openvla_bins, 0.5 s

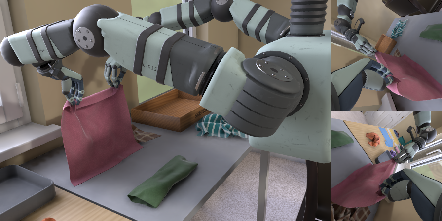R -160 -87 1029, -11 92 38, -58 25 -77, 0, tips 13 40 101, 18 47 105, 3 49 104, -10 44 102. L -260 -24 877, -4 90 43, -55 34 -77, 0, tips 14 -39 102, 18 -49 105, 3 -48 104, -11 -44 102. Base. Camera 1223, -4 -94 -33

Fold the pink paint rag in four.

150 96 103 120 131 123 0 128 128 128 128 128 128 128 128 128 128 128 128 147 94 105 123 131 121 1 128 128 128 128 128 128 128 128 128 128 128 128 128 128 128
